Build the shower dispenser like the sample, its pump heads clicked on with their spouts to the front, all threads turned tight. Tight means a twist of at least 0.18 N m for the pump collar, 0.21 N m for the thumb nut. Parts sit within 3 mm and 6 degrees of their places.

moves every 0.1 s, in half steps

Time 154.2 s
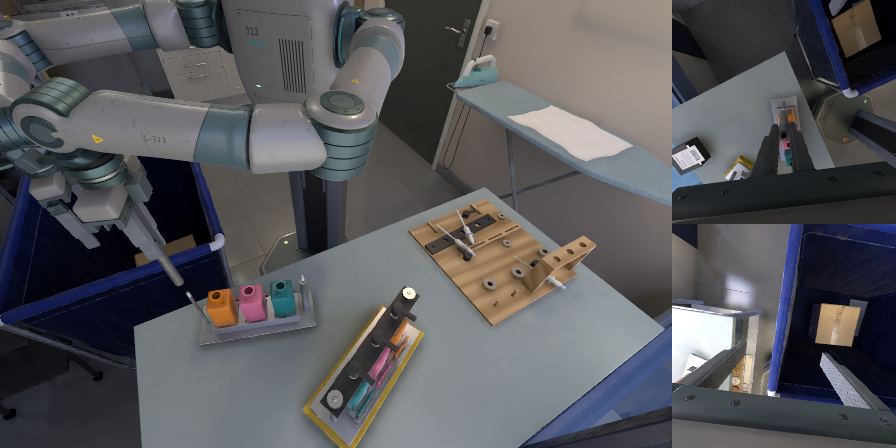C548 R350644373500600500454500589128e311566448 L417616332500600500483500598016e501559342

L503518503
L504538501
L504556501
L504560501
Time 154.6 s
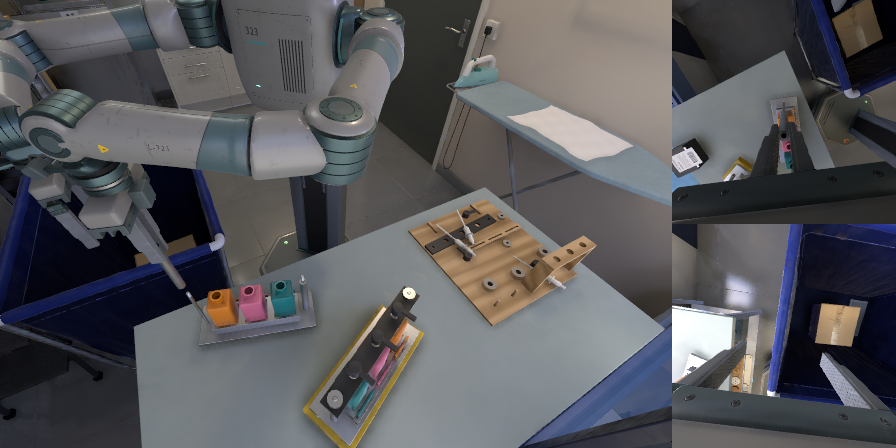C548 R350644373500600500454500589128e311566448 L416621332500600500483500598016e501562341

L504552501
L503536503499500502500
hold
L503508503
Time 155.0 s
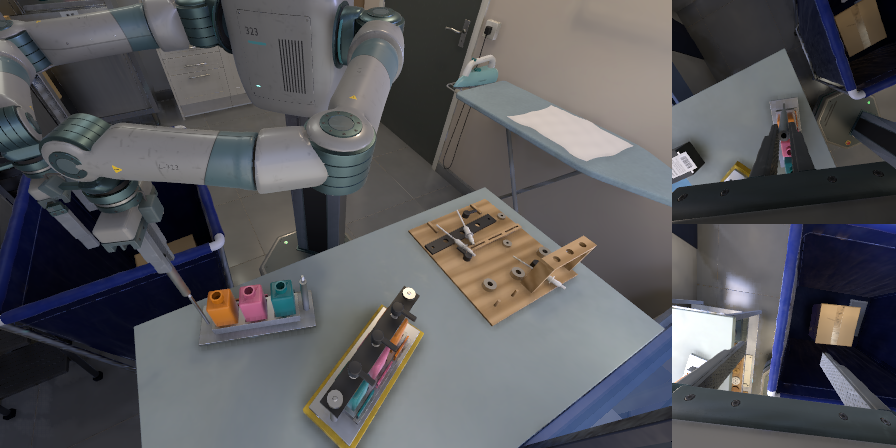C548 R350644373500600500454500589128e311566448 L416627332500600500483500598017e502566342

hold
hold
hold
L502500501
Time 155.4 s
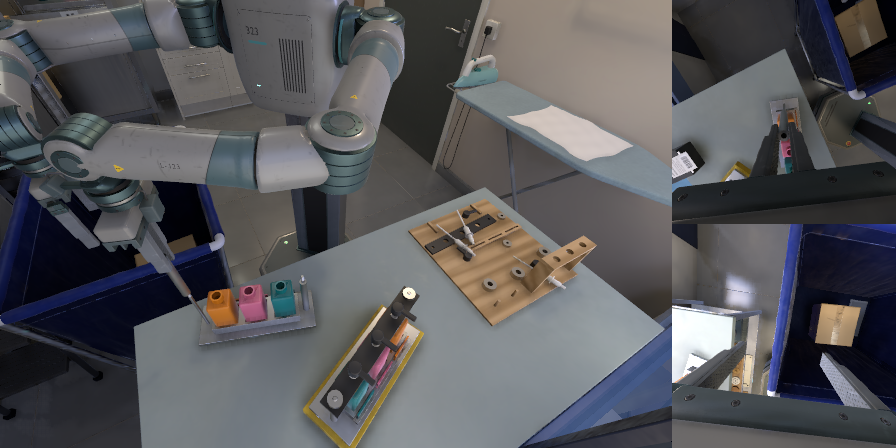C548 R350644373500600500454500589128e311566448 L417627332500600500483500598016e501566342

L502496501
hold
hold
L505500504
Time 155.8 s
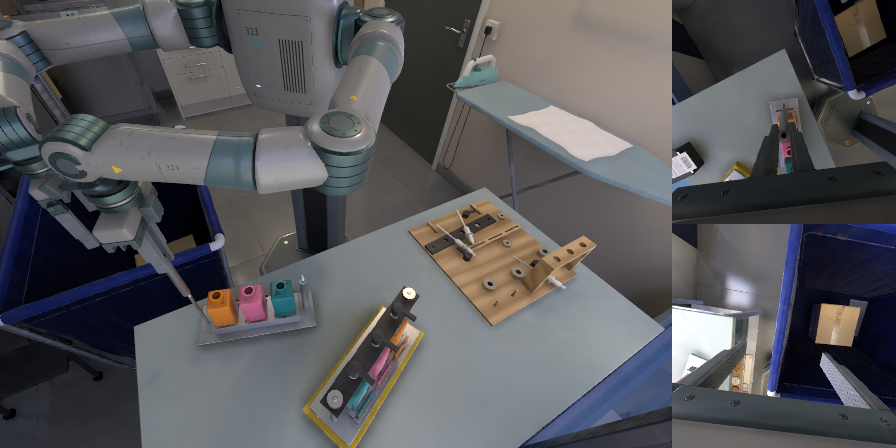C548 R350644373500600500454500589128e311567448 L416627332500600500483500598016e501566342

L507502504
L507504504
hold
hold
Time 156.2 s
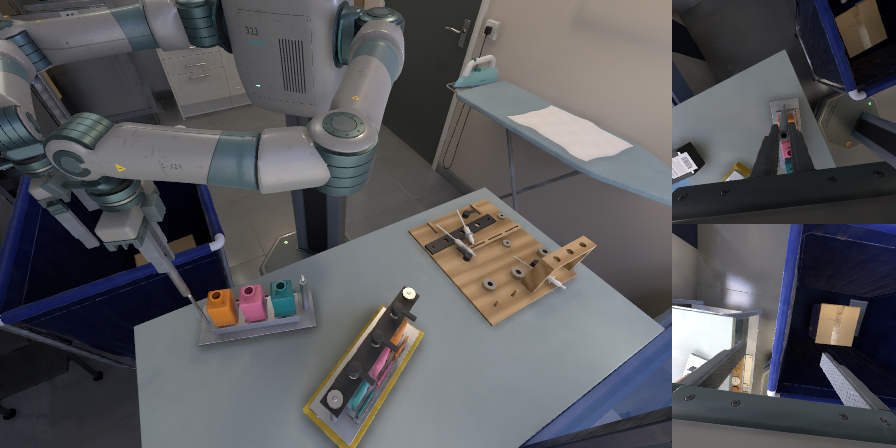C548 R350644373500600500454500589128e311566448 L417627333499600499483501598016e502566341

hold
L506502502
L506500502
hold
L506500500
hold
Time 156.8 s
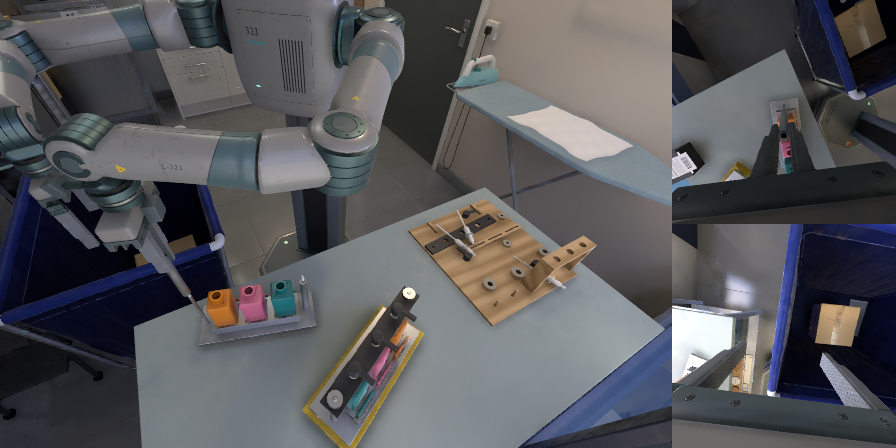C548 R350644373500600500454500589128e311566448 L417627332499600500483500598016e502566341

L508500501
L505498504
hold
L504498506
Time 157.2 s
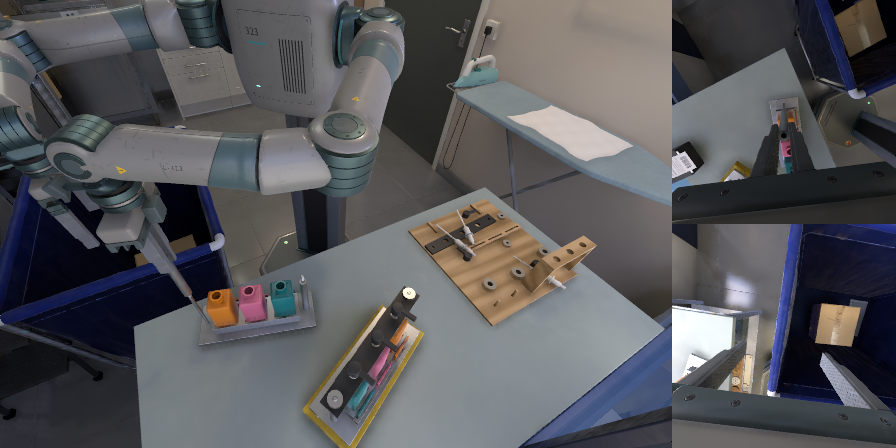C548 R350644373500600500454500589128e311566448 L417628333500600500483500598016e503566341

L503498505
L503498505
L501498504
hold
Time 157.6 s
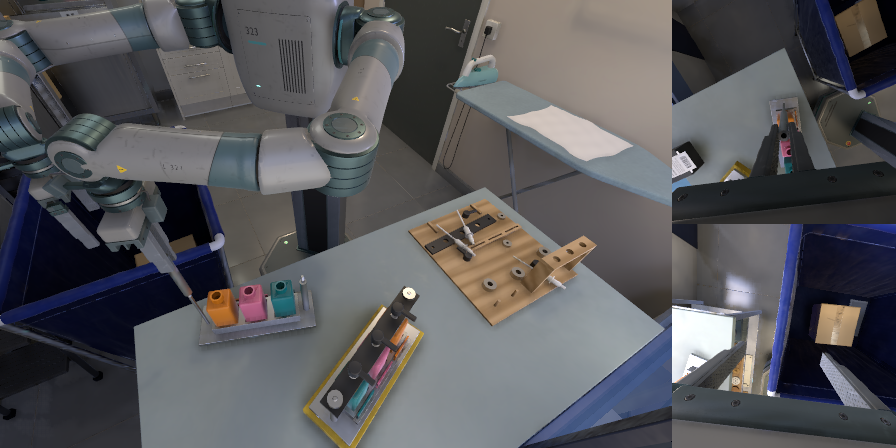C548 R350644373500600500454500589128e311566448 L417628333500600500483500598016e502566341

L499498504
L499498502
L498498499502500501500
hold
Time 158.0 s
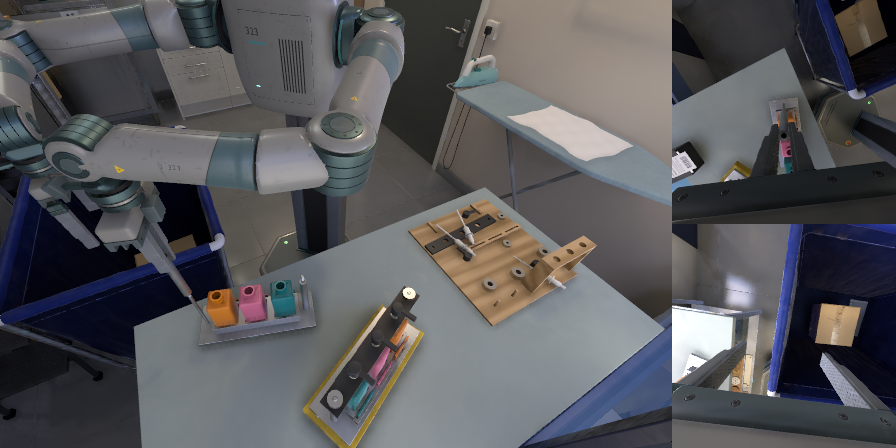C548 R350644373500600500454500589128e311566448 L417628333500600500483500598016e502566341

L501498498
L503498499
L504498499
L506498500
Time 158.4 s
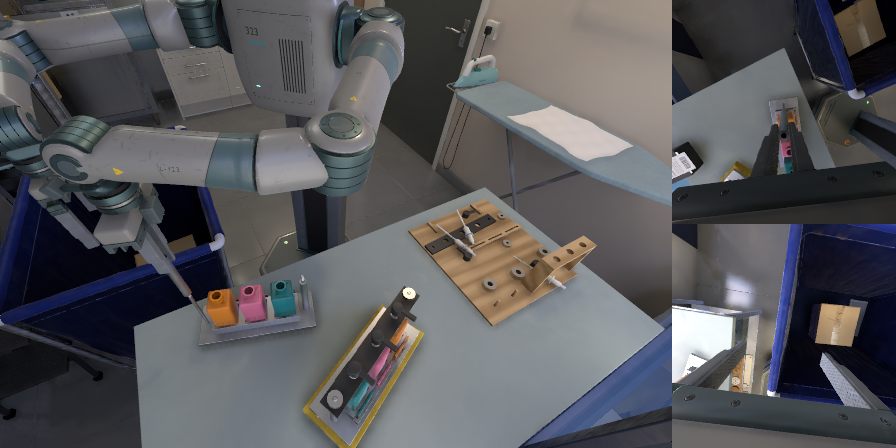C548 R350644373500600500454500589128e311566448 L417628332500600501483499598016e501566342

hold
L508498502
hold
L505498504
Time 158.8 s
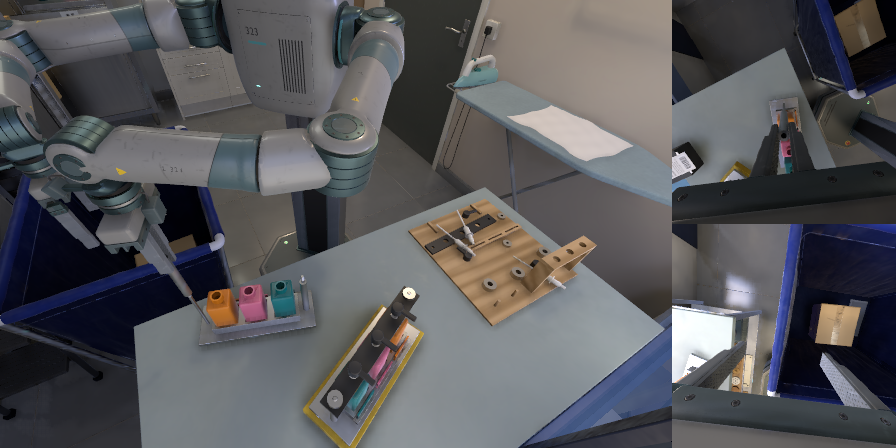C548 R350644373500600500454500589128e311566448 L417628332500600500483500598016e502566341

L501500504
hold
hold
hold
hold
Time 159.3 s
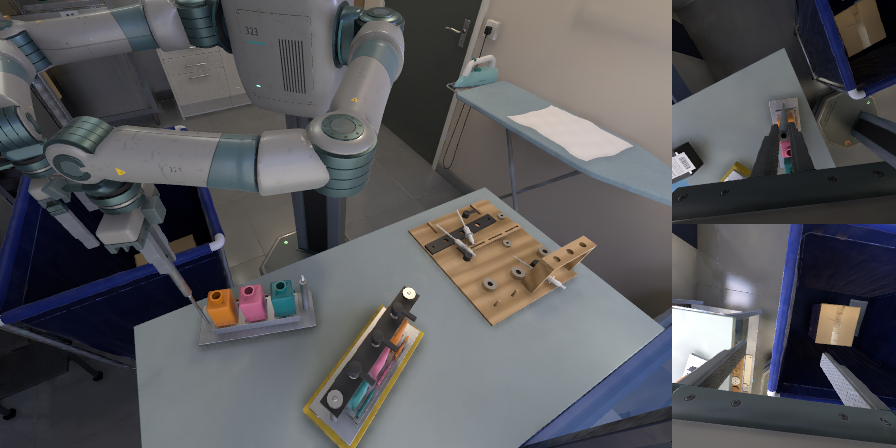C548 R350644373500600500454500589128e311566448 L417628333500600500483500598016e502567341

hold
L504498501
L508498502
hold
L508498502
hold
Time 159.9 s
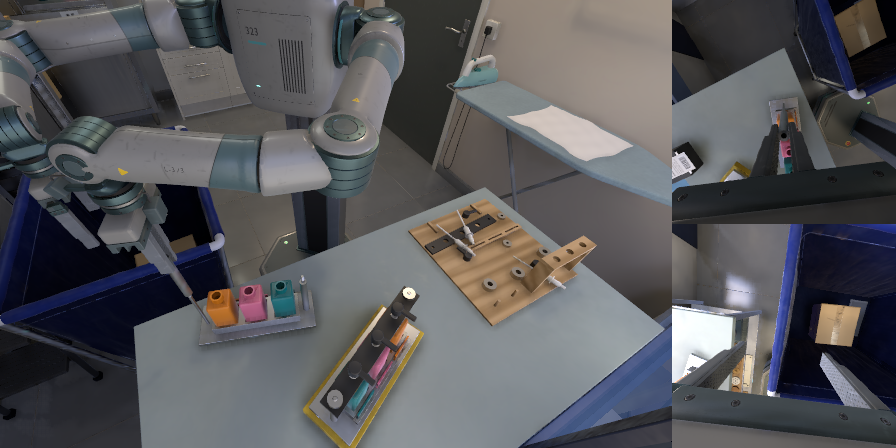C548 R350644373500600500454500589128e311566448 L417628333499600500483500598016e503567341

hold
L504522501
L504548501e491524503
L504580501e490540505
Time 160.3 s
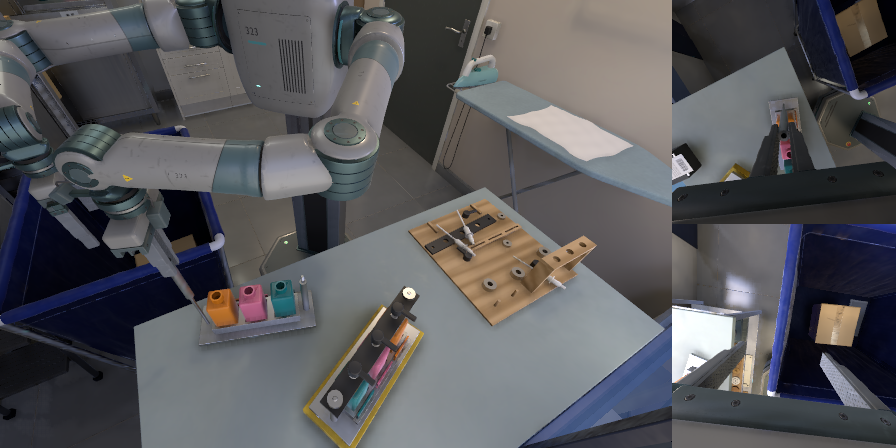C548 R350644373500600500454500589128e311566448 L417632333499600500483500598017e503568341

L504598501
L506624502501500498506
L504640501
L500624500
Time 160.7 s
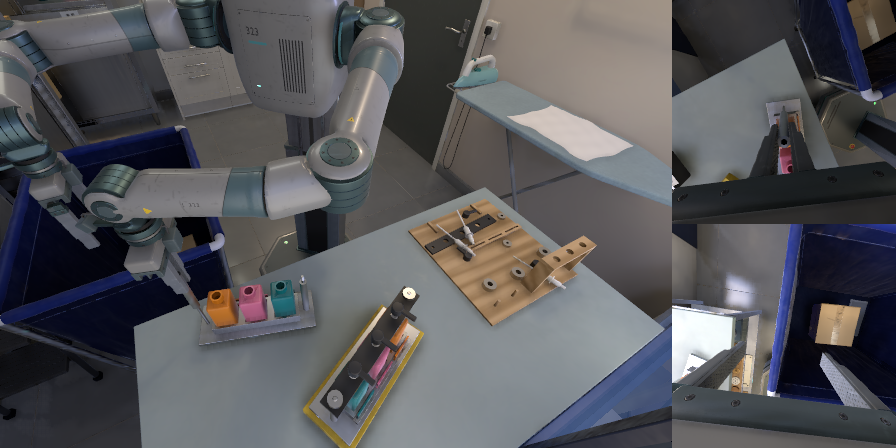C548 R350645373500600500454500589128e311567447 L418648332500600500483500598017e502577343

L501612503
L503594503
L505574504497500501500
L506548502
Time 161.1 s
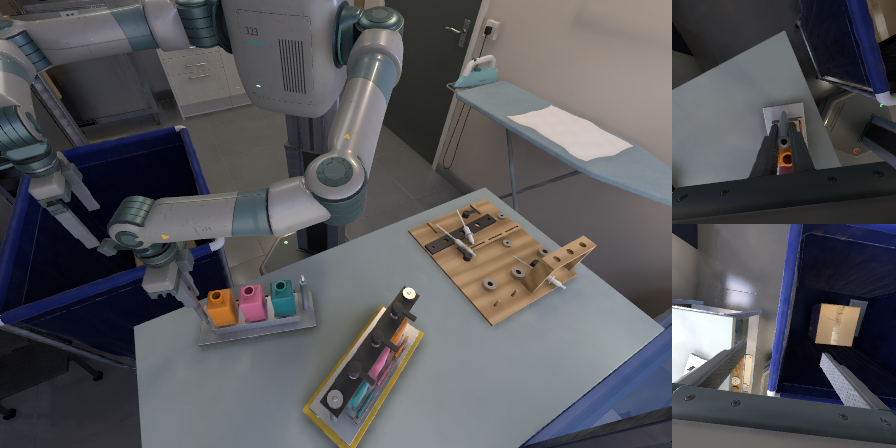C548 R350644373500600500454500589128e311566448 L417665333500600500483500598017e501587345

L506526502500500500513
hold
hold
hold
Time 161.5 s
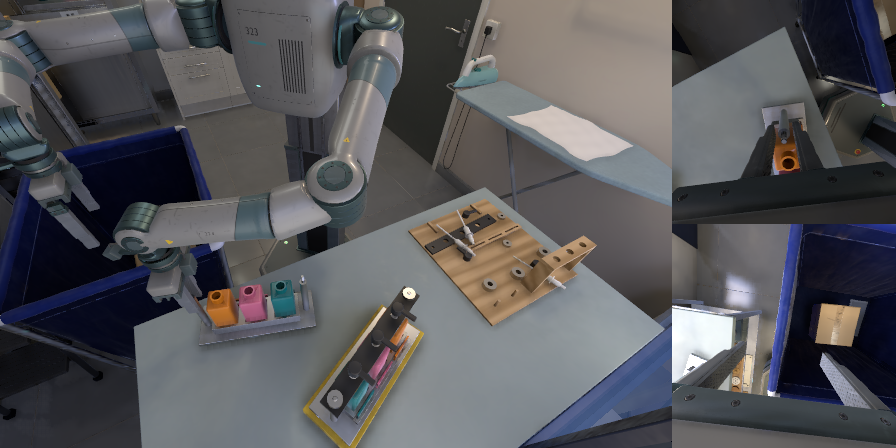C548 R350644373500600500454500589128e311566448 L418667333500600500482500598030e502589345

hold
hold
hold
hold
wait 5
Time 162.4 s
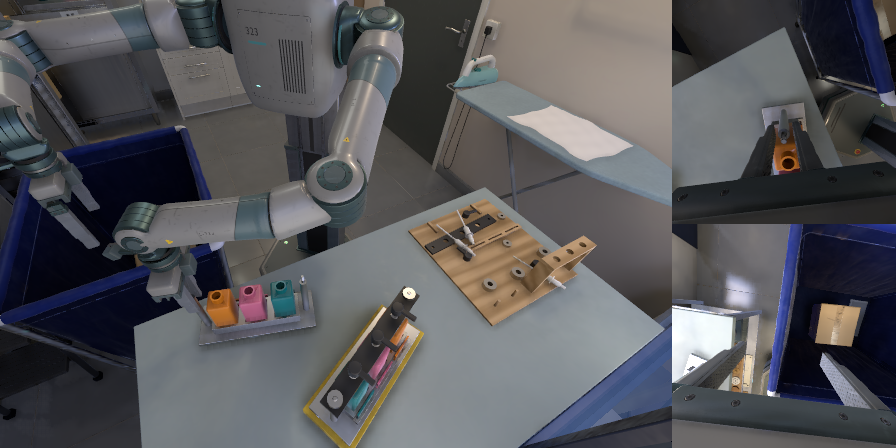C548 R350644373500600500454500589128e311566448 L418667333500600500482500598030e501589345

L501472503e499478496
L504442501
L511404499500498500500
L526384498500494500500
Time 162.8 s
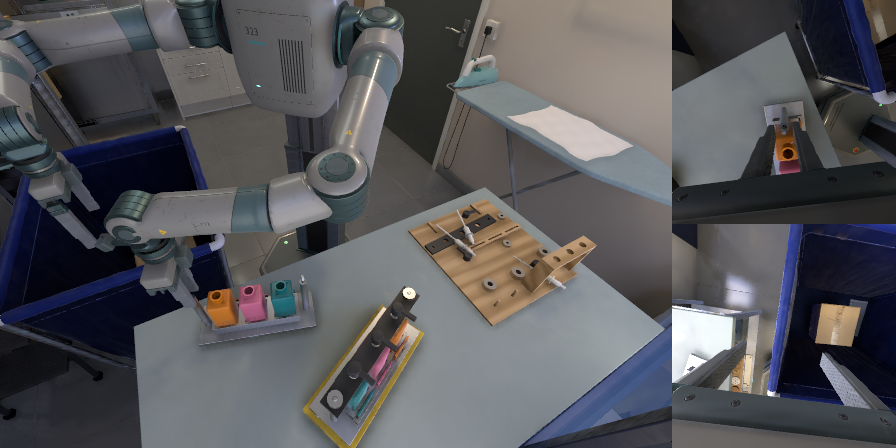C548 R350644373500600500454500589128e311566448 L418658332500600500482500598030e502584344

L563396495500484500500
L599422493500474500497
L632450489500466500500e622476481
L645468487502464501500
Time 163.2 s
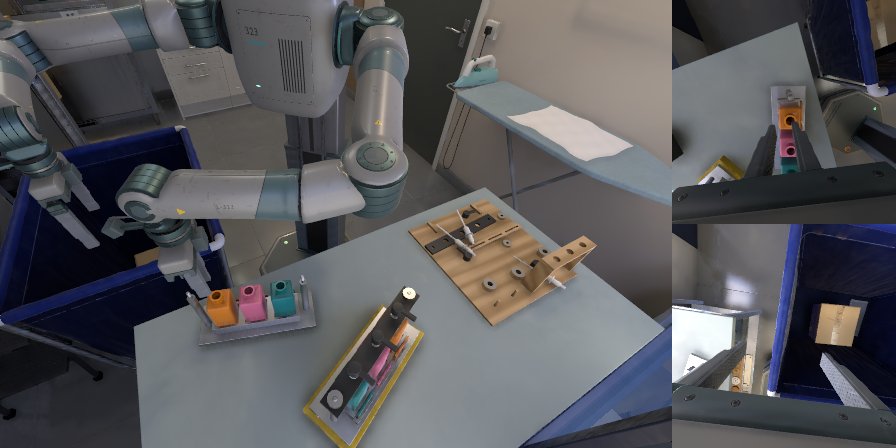C548 R350644373500600500454500589128e311567448 L430647331500600500471500596027e515577340

L652476485503462499500
L652480487503460499500
L653482489501460498500
L652482493501460498500
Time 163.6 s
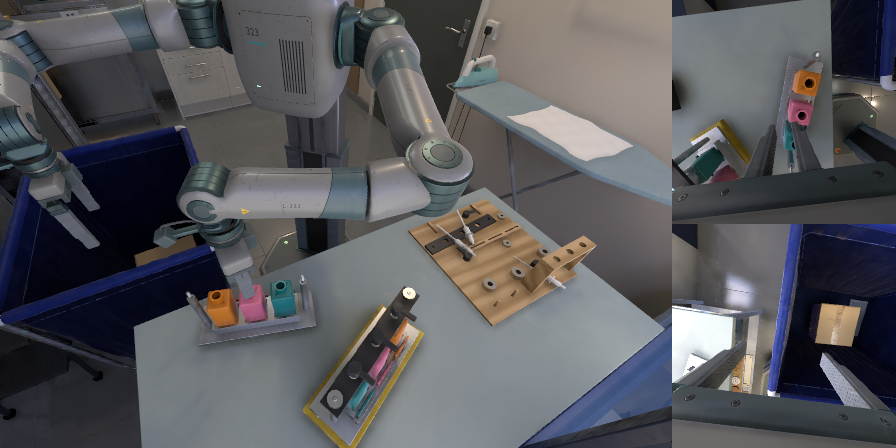C548 R350644373500600500454500589128e311567448 L456643328500600500449500586027e538576340

L654482500501458498500e639486527
L654480506501458498500
L653480514501456498500
L651480520503456499500
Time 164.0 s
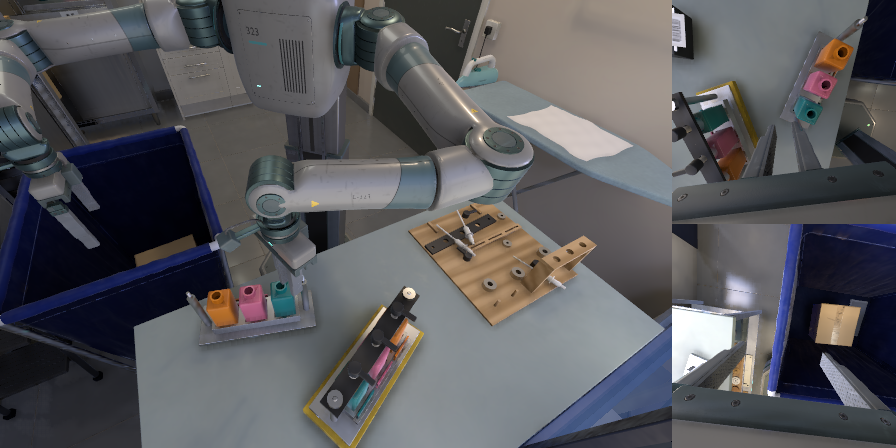C548 R350644373500600500454500589128e311567448 L480640329500600500430500572027e561574345

L651480527503456499500
L650480530502456501500
L649482532501456498500
L648484536501456498500
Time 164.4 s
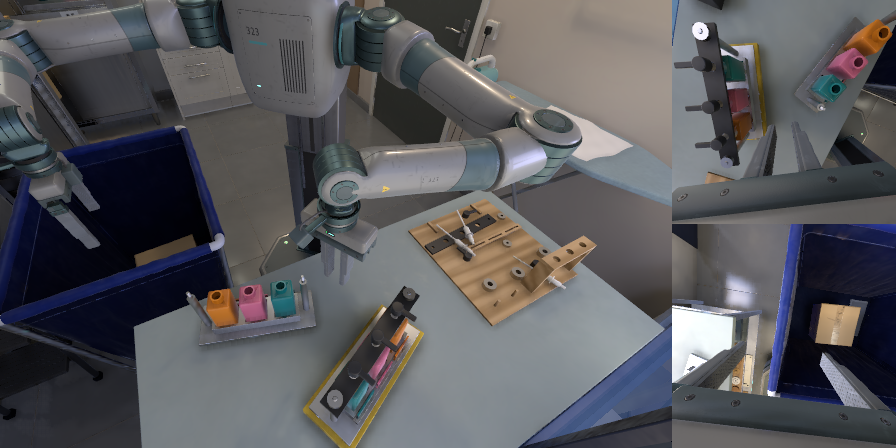C548 R350644373500600500454500589128e311567448 L504637333500600500415500553027e583572356

L646486542501456498500e622478591
L644488547503454499500e616474597
L641492557502454501500
L639498565502454501500
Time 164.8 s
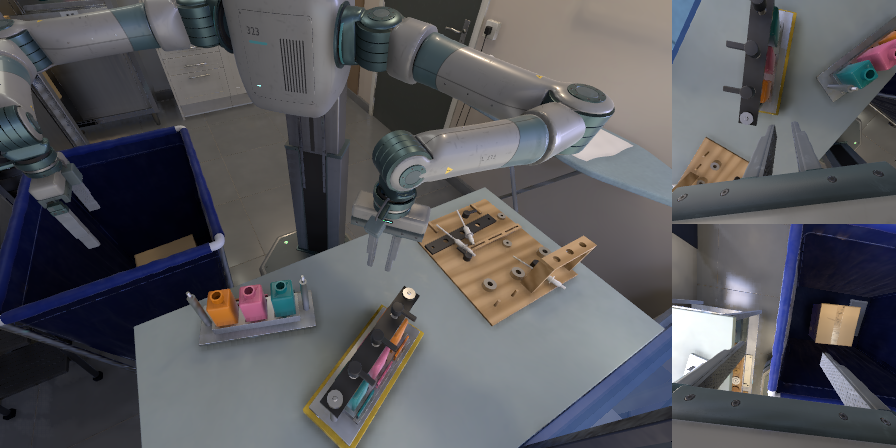C548 R350644373500600500454500589128e311566448 L527636340500600501405499530027e603568371

L633508571501456498500
L627522575501456498500
L619542579501458498500
L610558580502460501500
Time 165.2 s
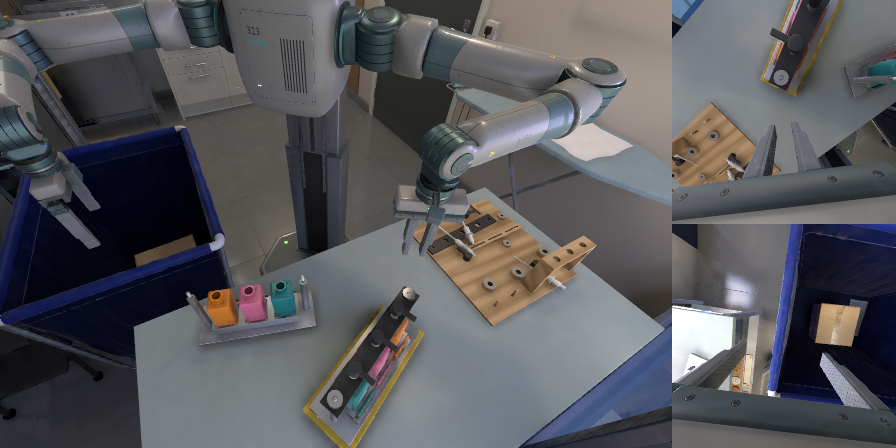C548 R350644373500600500454500589128e311567448 L547640352500600501400500507027e618565392

L603570584502462501500
L598576585502464501500
L595578590501464498500
L591578593501464498500
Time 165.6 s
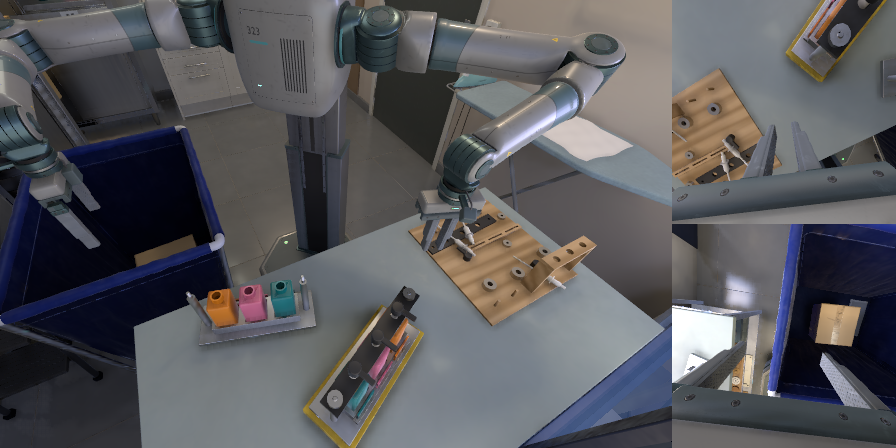C548 R350644373500600500454500589128e311567447 L563653365499600502401500486027e627560410

L588576598500466500500e527466597
L585574601500466500500e522464594
L582574603500466500500e516468585
L582576603500466500500
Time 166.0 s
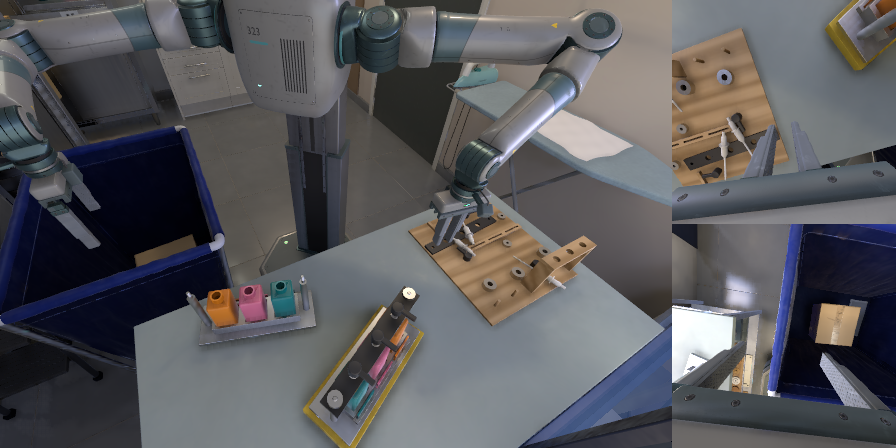C548 R350644373500600500454500589128e311567447 L576665380499600502405500468027e631554426

L582576603500466500500
L582576603500466500500
L582574603500466500500
L578572601500466500500e503484543
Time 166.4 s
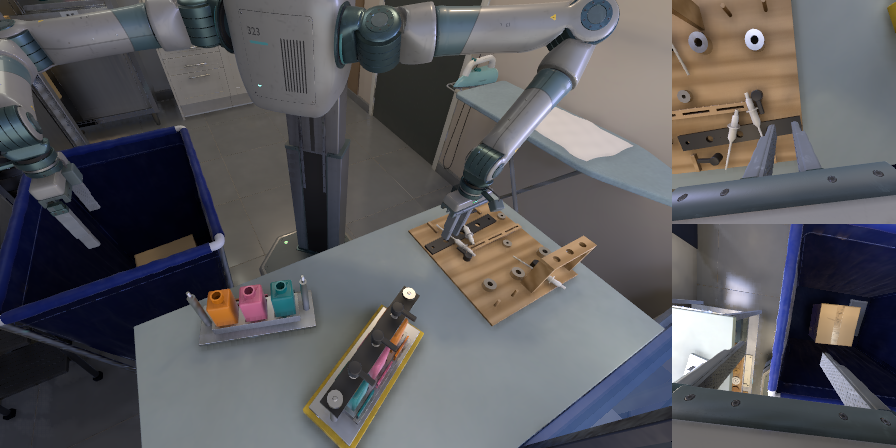C548 R350644373500600500454500589128e311567447 L589677396499600501413499451027e632549435

L568560588500472500500e501496536
L553548570502478501500
L534528545503486499500
hold
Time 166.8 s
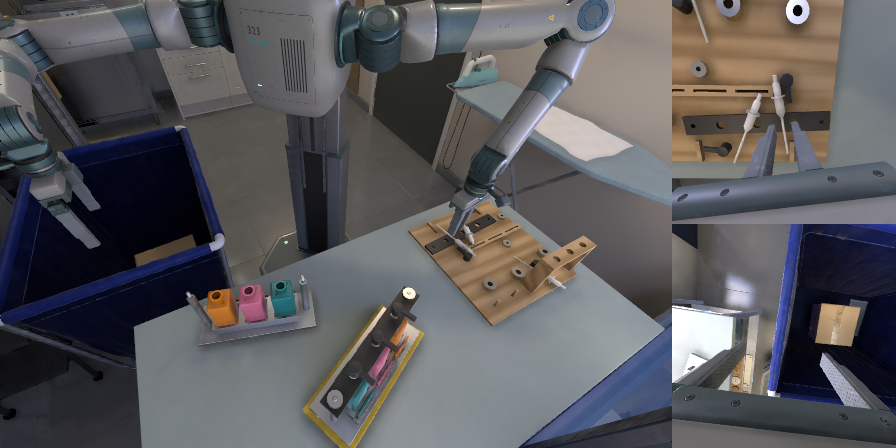C548 R350644373500600500454500589128e311567447 L597685406498600502419500441027e633548440

L505504510
hold
hold
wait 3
L497498501
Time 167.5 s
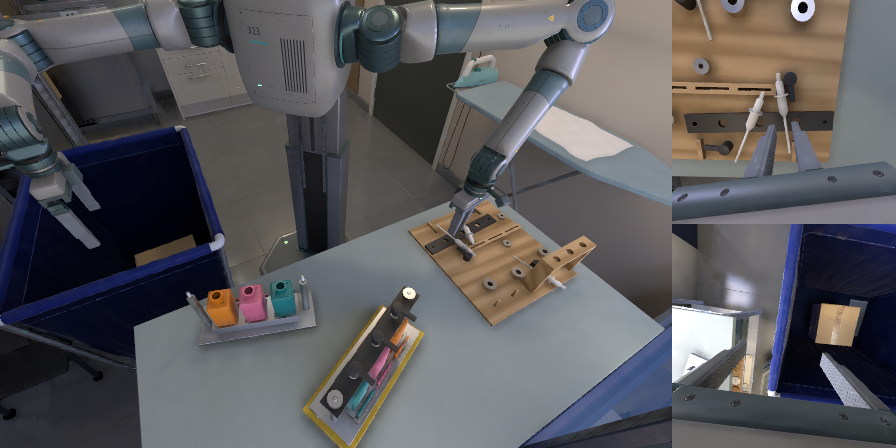C548 R350644373500600500454500589128e311567447 L598685407499600502420500440027e633548440

L496500501
hold
hold
L499498502
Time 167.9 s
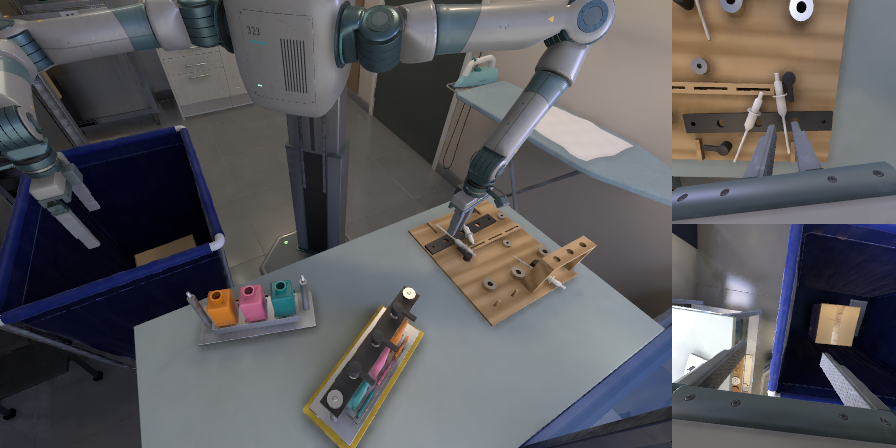C548 R350644373500600500454500589128e311567447 L597686406499600502420500440027e633549440

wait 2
L499516502498500499500
L499534502
L497544501
L499544502
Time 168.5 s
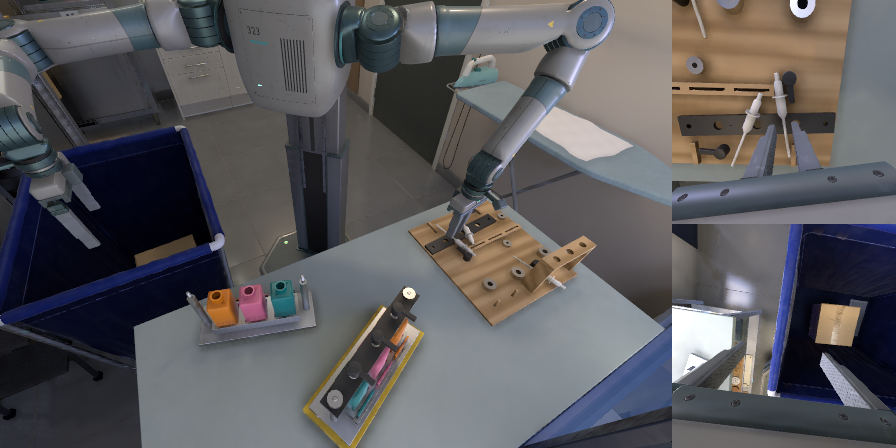C548 R350644373500600500454500589128e311567447 L597689406499600502420500440027e633551437

L499530502
hold
hold
L499500502498500499474
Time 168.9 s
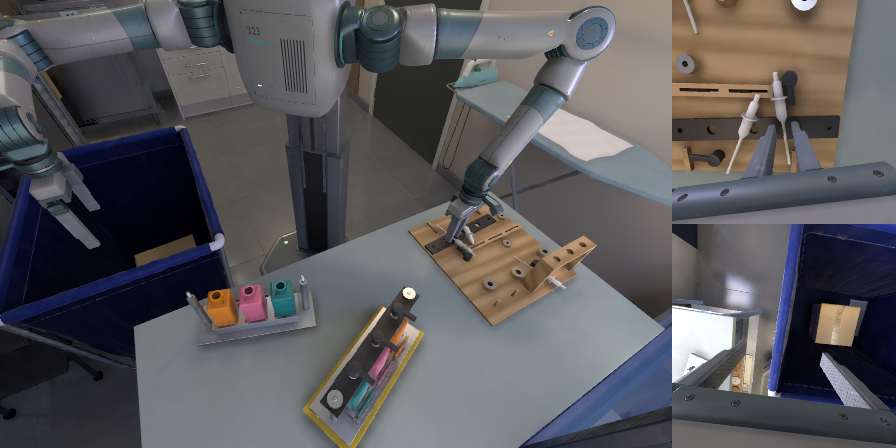C548 R350644372500600500454500589128e311567447 L597693406499600502420500440027e632554434

hold
hold
L499498502
hold
hold
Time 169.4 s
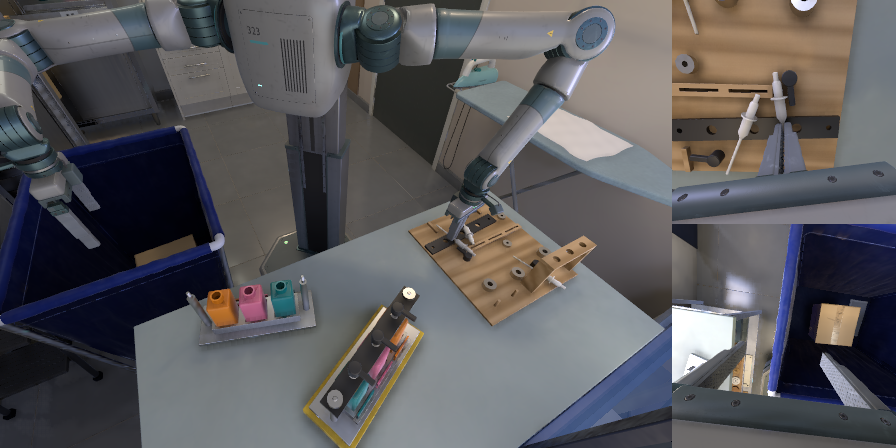C548 R350644373500600500454500589128e311567447 L597694406499600501420500440004e633554434

L497474501
L494448498500498500500
L477422482500494500500
L455410464498488499500
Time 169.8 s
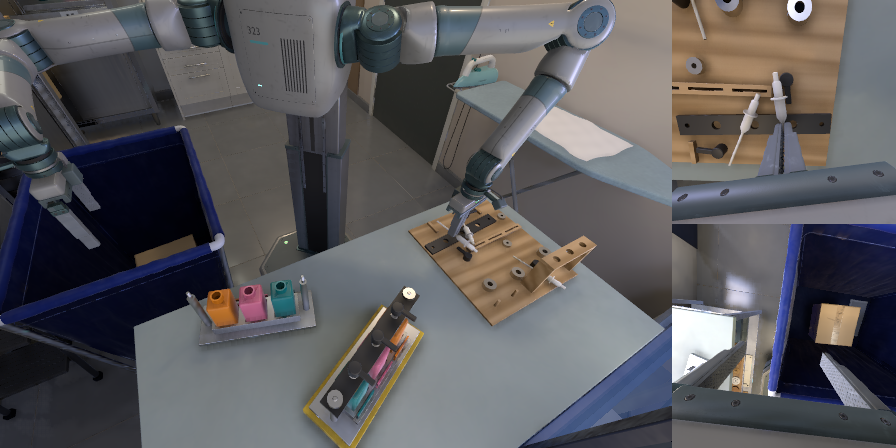C548 R350644373500600500454500589128e311567447 L596686405499600501421500439004e633550438

L431418441497480497500e502502507
L415430426497476497500
L404442414497472497500
L401448411497472497500
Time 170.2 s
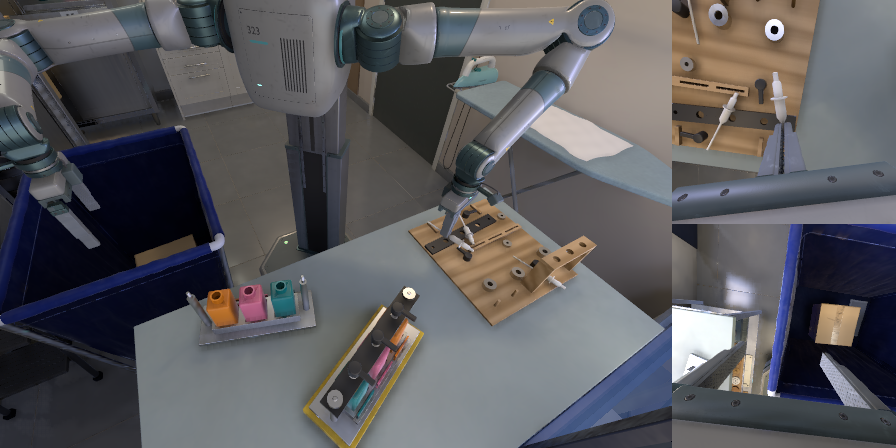C548 R350644373500600500454500589128e311567447 L582675393501600500430500429004e633552436

L399450410495472496500
L398450412495472496500
L398450412495472496500
L402452415497472497500
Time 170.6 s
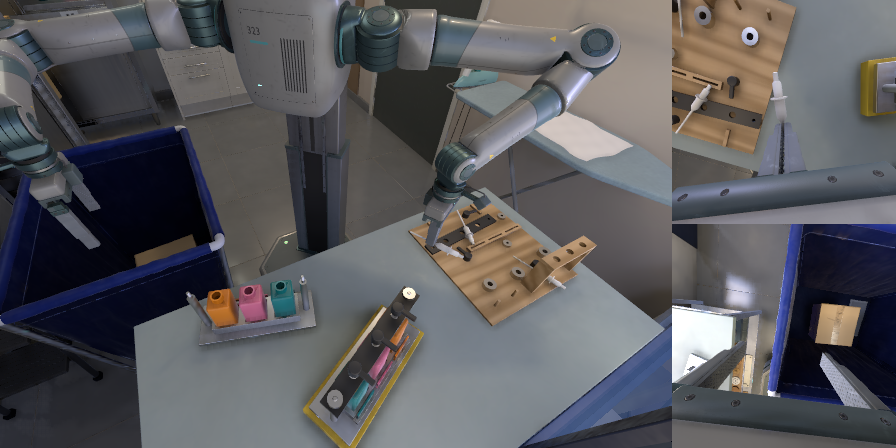C548 R350644372500600500454500589128e311567447 L568668380503600498440500420004e630559420

L414460428497476497500
L432468444497482497500
L459480465
L480488485498494499500
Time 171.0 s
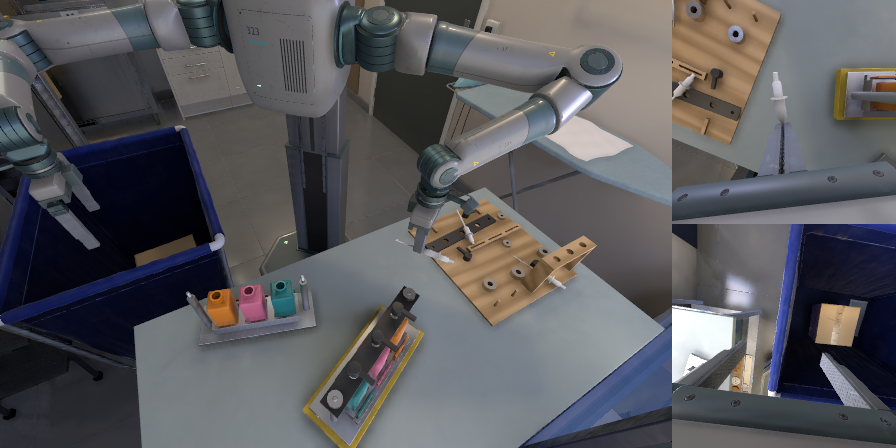C548 R350644372500600500454500589128e311567447 L556663370505600497450500414004e625564405

hold
hold
hold
hold
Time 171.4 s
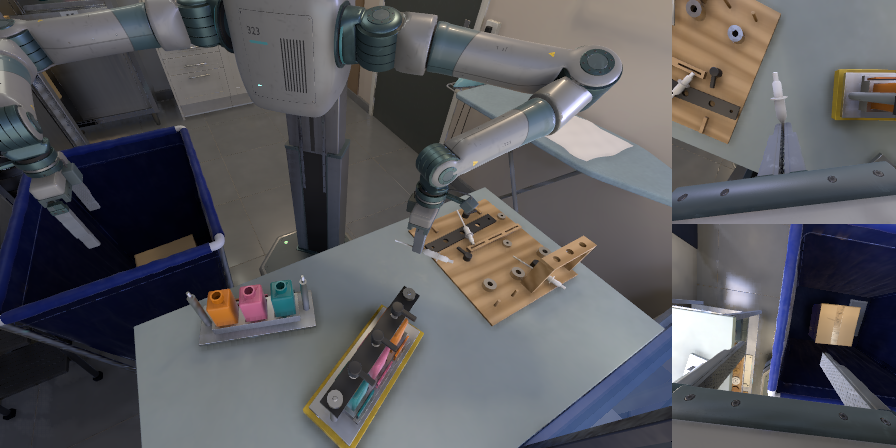C548 R350644373500600500454500589128e311567447 L556662369505600497450500413004e625564404

L498524499
L498550499
L497582501
L499600502
